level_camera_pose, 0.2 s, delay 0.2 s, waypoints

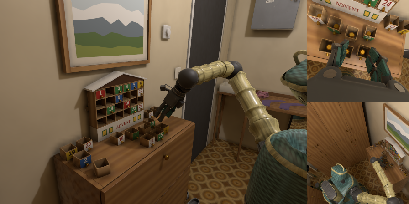R 60 348 854, -40 86 31, 61 0 79, 59. Camera 468, 1 32 95, 100 -3 0
R515587464460586531561500579059

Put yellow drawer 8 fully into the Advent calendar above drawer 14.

R527596464461587531562499579059
